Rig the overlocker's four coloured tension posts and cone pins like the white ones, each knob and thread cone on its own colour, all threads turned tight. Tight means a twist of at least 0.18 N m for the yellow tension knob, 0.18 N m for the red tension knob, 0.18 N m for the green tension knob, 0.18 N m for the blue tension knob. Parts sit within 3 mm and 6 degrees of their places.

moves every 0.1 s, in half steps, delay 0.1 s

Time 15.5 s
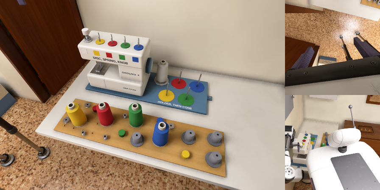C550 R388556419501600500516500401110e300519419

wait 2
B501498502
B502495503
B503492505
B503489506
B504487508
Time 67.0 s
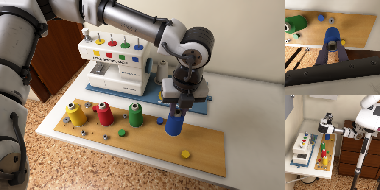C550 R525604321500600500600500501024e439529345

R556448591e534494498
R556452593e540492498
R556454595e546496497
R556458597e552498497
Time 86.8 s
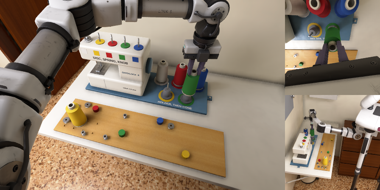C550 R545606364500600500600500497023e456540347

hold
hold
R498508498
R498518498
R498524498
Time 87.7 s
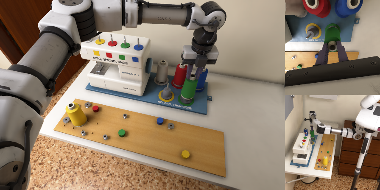C550 R545611364500600500600500496023e456544347

R500502500
hold
hold
R500514500
R500528500
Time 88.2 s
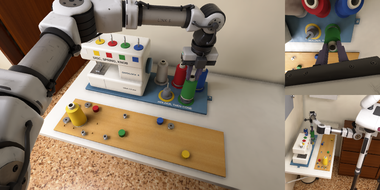C550 R545612364500600500600500496023e456544347

R500532500
R502522500500500500510
R500510500
R500504500
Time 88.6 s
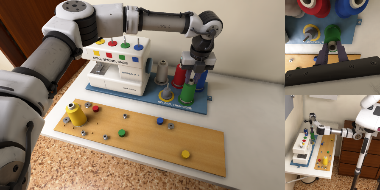C550 R545618364500600500600500496023e457547348

hold
hold
hold
R500476500e496482498
R494452499e492470499
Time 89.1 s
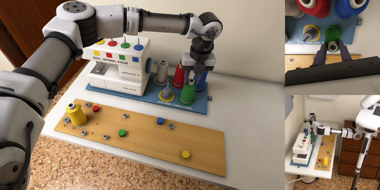C550 R545618364500600500600500496033e457548348

R471428493e466456500
R444424486e442454500
R418432481e415458499
R401452476e399468495
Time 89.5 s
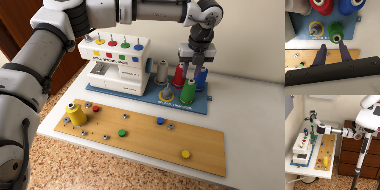C550 R540606363500600501600500496033e451540347

R389472474e390476489
R384482472e385480482
R382490472e387488476
R382496472498500502500e384490468
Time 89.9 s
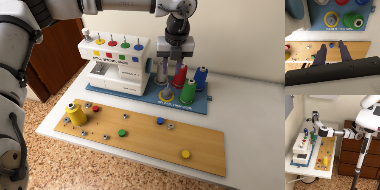C550 R519598358501600501600499496033e429534345

R382502472
R382504470
R382508470
R382510472e393502437
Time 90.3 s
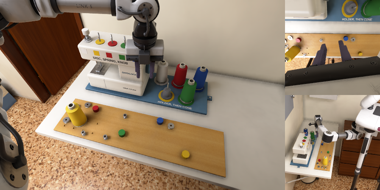C550 R496598352500600500600500496033e406533338

R384512472e396502429
R384514472e399506420
R384516472e404512412
R385518474e412512405
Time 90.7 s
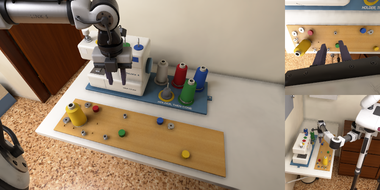C550 R472600346501600500600500496033e385534324

R386520472e419514398
R388522472e424516391
R389526474e436516388
R397526475
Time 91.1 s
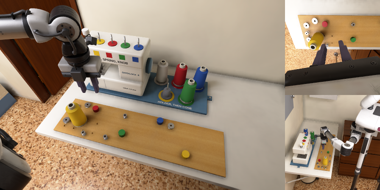C550 R449604341501600500600499496033e367537303

R419524480
R446522486
R471520493
R490518497
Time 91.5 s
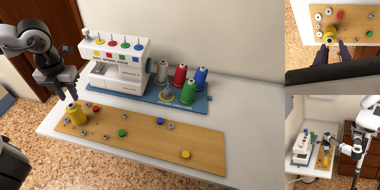C550 R431609337500600501600500496033e358541283

hold
R502504502
hold
hold
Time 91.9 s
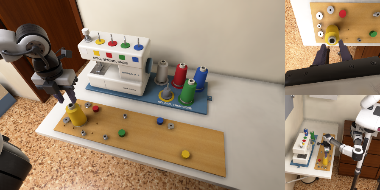C550 R431611337500600500600500496033e358542284

R500500500
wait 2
R498514502
R498530502
R498542502
R500540502500500500495
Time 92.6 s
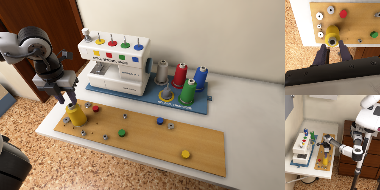C550 R431614337500600500600500496033e358544284

R500528500
R500512500
R498502500500500500495
hold
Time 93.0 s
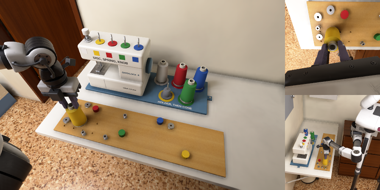C550 R431620337500600500600500496028e358547285

R500500500500500500495
hold
hold
hold
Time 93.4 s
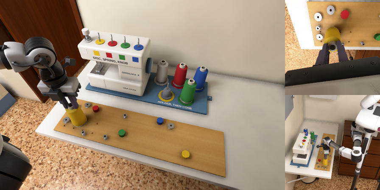C550 R431620337500600500600500496023e358547285

R500500500500500500495
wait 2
R502480500e500482498
R506456501
R521428508
R540412514
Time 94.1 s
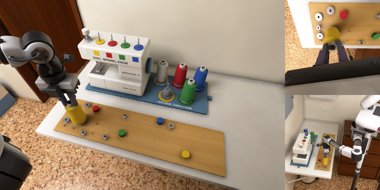C550 R432612338500600500600500496023e359542286

R556408520e528450555
R565410523e539446566
R571414525
R575418526500502500500
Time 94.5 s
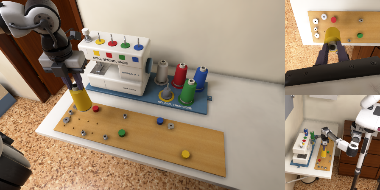C550 R443596341500600500600500496023e363535295

R579422528
R582426530
R584428531e567452565
R586432531e573452561
